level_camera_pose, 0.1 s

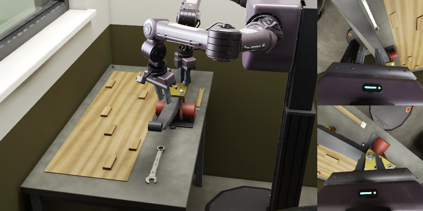R 107 816 1723, -1 100 0, 45 0 -89, 28. L 16 735 1405, 17 97 17, -70 0 71, 29. Base. Camera 988, 0 48 88, 100 1 0
R527704681499600500545500411028 L504684601517597517430500571029 B500500500

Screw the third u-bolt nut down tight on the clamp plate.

R527704681500600500547500412033
